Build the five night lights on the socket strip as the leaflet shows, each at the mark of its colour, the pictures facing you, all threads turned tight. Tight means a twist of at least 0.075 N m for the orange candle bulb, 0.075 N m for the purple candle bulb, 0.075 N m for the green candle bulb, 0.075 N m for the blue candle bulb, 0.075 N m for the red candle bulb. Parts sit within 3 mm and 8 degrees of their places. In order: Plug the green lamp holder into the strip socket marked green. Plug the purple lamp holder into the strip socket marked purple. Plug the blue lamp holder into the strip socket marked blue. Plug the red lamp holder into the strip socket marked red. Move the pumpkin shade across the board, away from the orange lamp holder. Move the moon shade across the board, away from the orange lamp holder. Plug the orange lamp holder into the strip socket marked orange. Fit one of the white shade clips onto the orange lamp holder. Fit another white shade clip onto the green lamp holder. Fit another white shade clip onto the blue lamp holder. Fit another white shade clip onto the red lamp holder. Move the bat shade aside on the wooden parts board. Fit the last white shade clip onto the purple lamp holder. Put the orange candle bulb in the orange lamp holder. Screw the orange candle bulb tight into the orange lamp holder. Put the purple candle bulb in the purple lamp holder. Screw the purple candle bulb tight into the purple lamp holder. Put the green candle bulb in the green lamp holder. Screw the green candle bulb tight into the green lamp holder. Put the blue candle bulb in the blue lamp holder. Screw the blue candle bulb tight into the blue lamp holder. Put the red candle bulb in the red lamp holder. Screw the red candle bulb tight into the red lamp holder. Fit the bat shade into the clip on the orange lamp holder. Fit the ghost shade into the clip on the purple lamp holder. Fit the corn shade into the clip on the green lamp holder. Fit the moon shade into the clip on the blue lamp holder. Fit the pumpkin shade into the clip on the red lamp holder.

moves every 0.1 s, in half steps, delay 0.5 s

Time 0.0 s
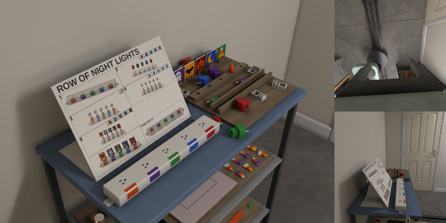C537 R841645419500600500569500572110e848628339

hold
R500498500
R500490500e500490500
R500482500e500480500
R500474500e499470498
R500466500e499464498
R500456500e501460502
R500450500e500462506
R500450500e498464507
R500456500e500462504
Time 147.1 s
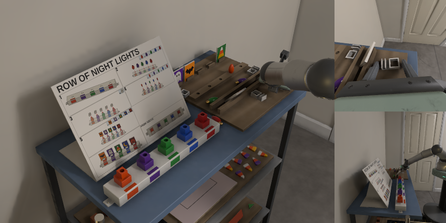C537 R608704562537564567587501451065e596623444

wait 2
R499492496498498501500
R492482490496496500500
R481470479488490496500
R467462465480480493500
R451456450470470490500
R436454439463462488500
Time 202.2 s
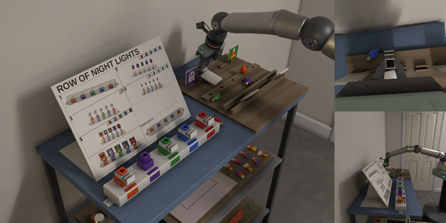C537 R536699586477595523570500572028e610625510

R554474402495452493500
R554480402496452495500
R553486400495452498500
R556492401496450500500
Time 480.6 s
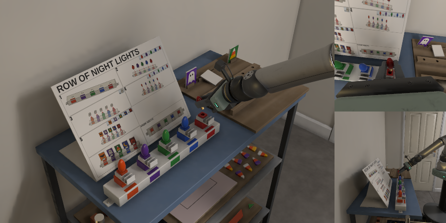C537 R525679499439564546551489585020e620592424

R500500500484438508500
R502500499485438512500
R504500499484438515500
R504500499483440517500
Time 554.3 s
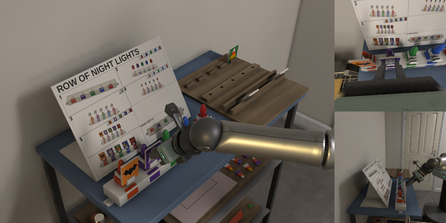C537 R492680442449570549569500572025e612637399

R548474574528462472500
R549478588529460469503
R549482599531460471500
R551486603530462471503
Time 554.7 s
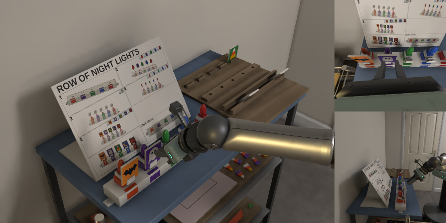C537 R497678443448570550564493577025e616633396

R551488603528464472500e506424554
R548490606526464473503e505428562
R547492604525464475500
R548492606525466475503
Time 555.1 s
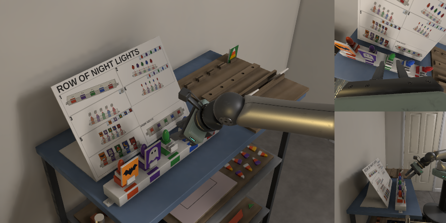C537 R507672458449570549536465587033e621618397

R547494604525466475500
R541496595524468478500
R528496560514482486500
hold
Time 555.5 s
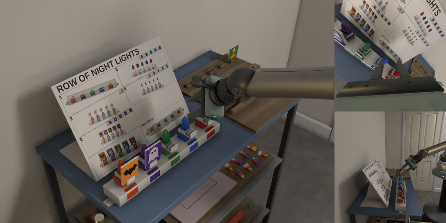C537 R518669481449570549501443582039e622600409

R499500498
R500500500500500500500
hold
R503500507502498499503
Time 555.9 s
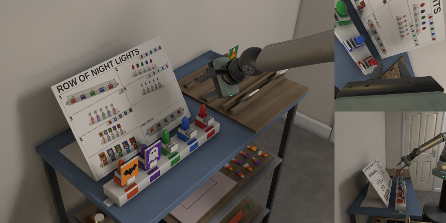C537 R527668502449570549473432569042e624586428

R520500546511486489500
R538500588520474479500
R546500607522468479500
R546502607524466478505
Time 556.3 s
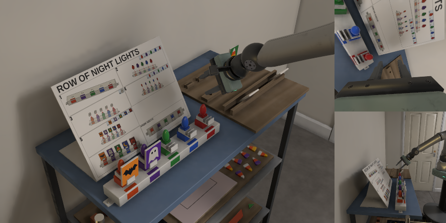C537 R529668507449570549467431564042e624585430

R546502607523466476500
R545504605523466476500
R546506607524468478500
R545508605524468478505
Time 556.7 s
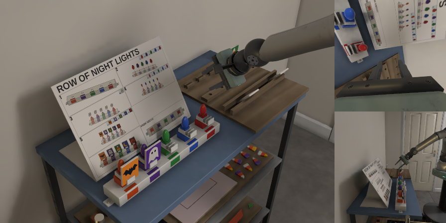C537 R534668517450570550455429554045e625581439

R545508605525466475500
R546510607525466475503
R546514607525464475500
R544516607525464475504
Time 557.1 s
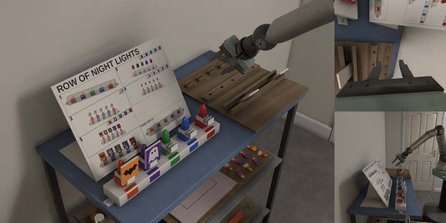C537 R542669537449571549434431531050e630575463

R544518607527464475500
R542522604528462472503
R542528602528460472500
R540532598528458472500e546548590
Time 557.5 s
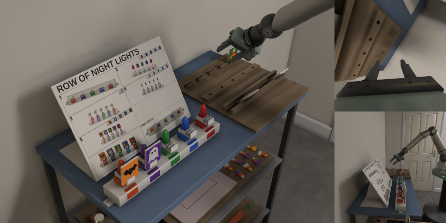C537 R552670561450571550418442499058e636576485

R533534584527462475500e538548575
R522532567524468478500e534546564
R514526546518478485500
R508518527510486492500
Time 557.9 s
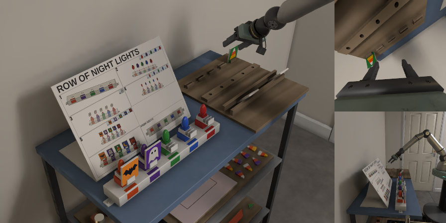C537 R563675587450571550414467461065e646581507

R502508510
R502504506502498499500
hold
hold
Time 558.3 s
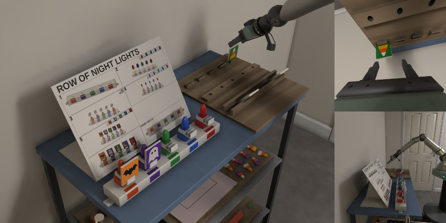C537 R570682606450571549426494433065e655592524

hold
R498506501501502502500
R496514501503502503500
R493524503507500506500
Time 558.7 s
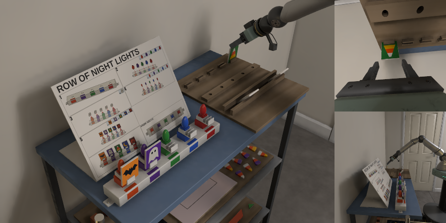C537 R571685610449571549430500429065e657595528

R492530507507500506500
R492530507504500505500
R494524507504500505500
R498516505
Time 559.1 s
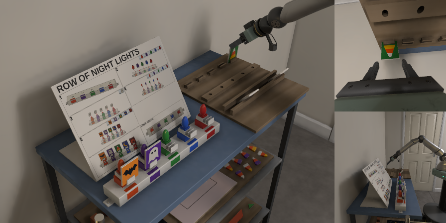C537 R571685610449570550430500429065e656595528

R496510501
hold
hold
R500500500500500500485
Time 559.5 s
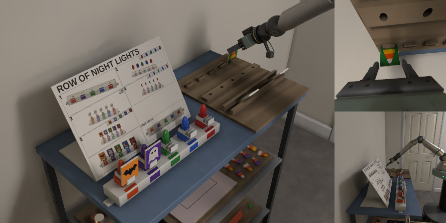C537 R569690611447566553430500429065e649598527

hold
hold
hold
R500500500500500500492
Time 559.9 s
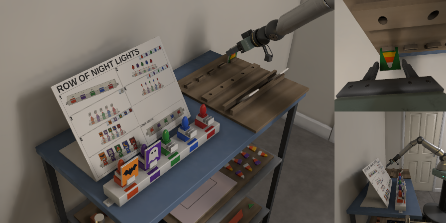C537 R568694611446565553430500429065e646599526

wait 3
R500492500
R499482498
R495464487
R490452474
R480440454
R472436438
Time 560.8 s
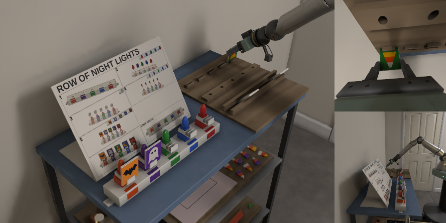C537 R568694611446565553430500429057e646599526

R465438421499500498500
R461444410
R457452405497500499500
R456460403
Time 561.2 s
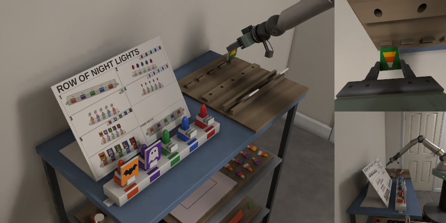C537 R567688609446565553430500429057e648594523

R458464403499500498500
R455466400
R455470400499500498500
R454474398
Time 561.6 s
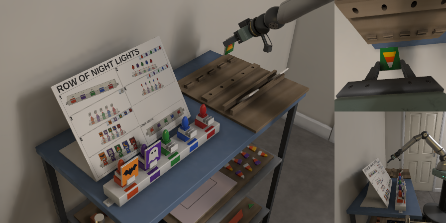C537 R561674595446565553430500429057e644583508

R456476397
R454478398499500498500
R454480398
R453484396
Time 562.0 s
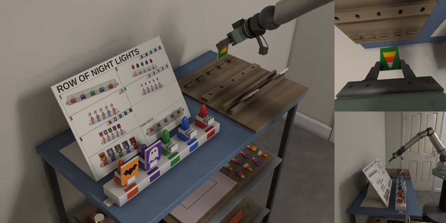C537 R550665570446566552430500429057e638576489

R454486393
R455488395497500499500
R454490398
R453492396
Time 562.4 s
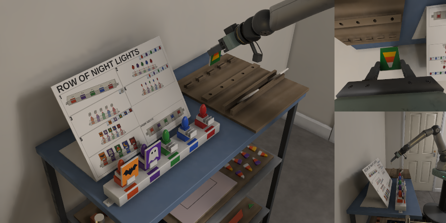C537 R540659547447567552430500428057e634573472

R452494394
R455498395
R453502396499500498500
R453506396
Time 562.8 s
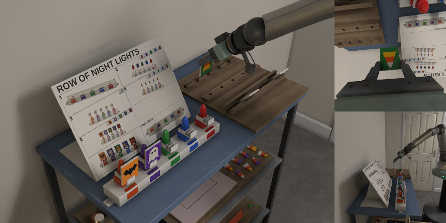C537 R530656524447568551430500429057e632573458

R455512395497498499500
R456520397e472536455
R459536406
R464550418
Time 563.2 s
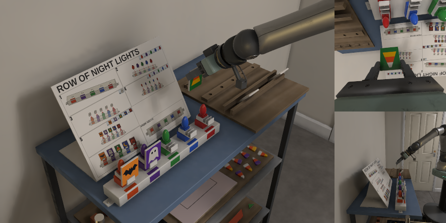C537 R520655500447568551430500429057e629576448

R472558438497500499500
R481560456
R491548476
R496532489
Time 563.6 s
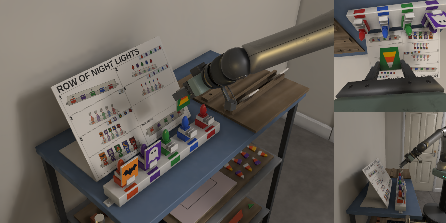C537 R511656480448569550430499428057e624582439

R499518498
hold
hold
hold
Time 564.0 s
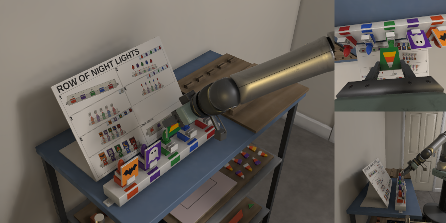C537 R503670463449570549430499428057e616592432

hold
R502500499
R502504499
R502508499499500498500
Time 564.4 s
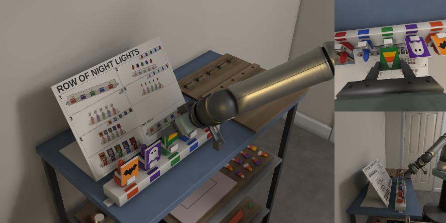C537 R503674461448570549431499428057e615594430

R502510499
R502510499
R504510499
R502512499502500499500
R500512500
R500512500
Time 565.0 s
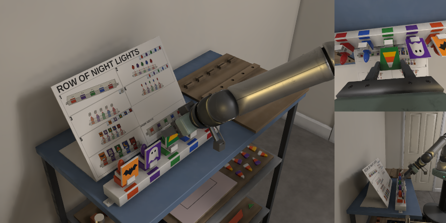C537 R503675461449571549430499428057e615595430

R500510500
R500508500
R500504500
R500502500
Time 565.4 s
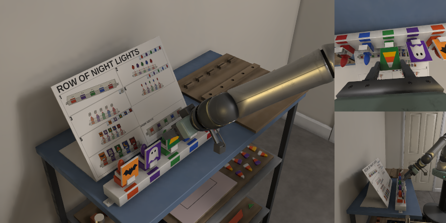C537 R504677461449571549430500428057e614595430

hold
hold
hold
R500500500500500500517
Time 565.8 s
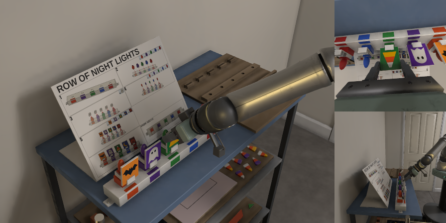C537 R503680461449571549430500428057e614597429

hold
hold
hold
R502500499
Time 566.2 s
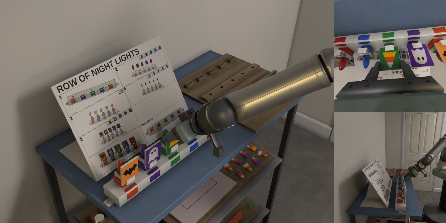C537 R503680461449571549430500428057e614597429

R507500495
R511500489
R515500483
R517500483
R516502487
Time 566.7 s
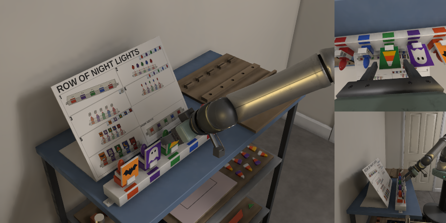C537 R503680461449571549430500428074e614597429

R510502492
R504500494
hold
hold
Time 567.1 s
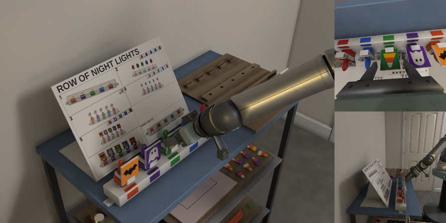C537 R506680459449571549431500428074e615596427

R500502500500500500460
R500500500500500500460
R500500500500500500460
R500500500500500500486
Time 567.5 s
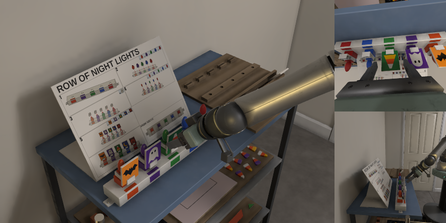C537 R508680457449571549430500428074e617595426

hold
hold
R499500503
R495500504
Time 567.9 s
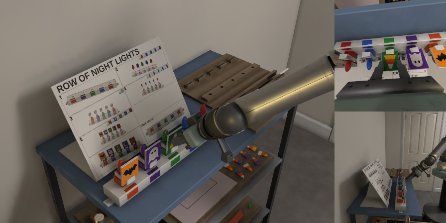C537 R508680457449571549430500428038e617595425

R490500508
R487500511
R486500514
R487500511
R491500510
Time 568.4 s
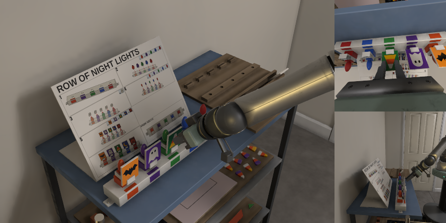C537 R508680457449571549430500428024e617595426

R494500507
R495500504
hold
R499500503
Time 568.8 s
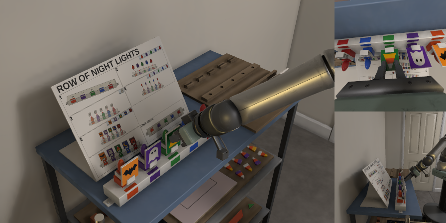C537 R506680459449571549430500428024e615596427

hold
hold
R501500502
R502500499
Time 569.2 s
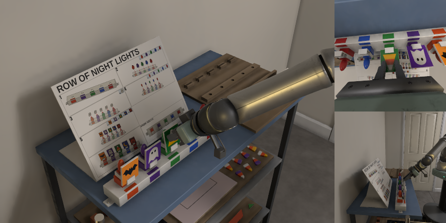C537 R504680460449571549431500428024e614597429

R503500497
R505500496
R507500495
R506500493
R506500493
R505500496
R505500496
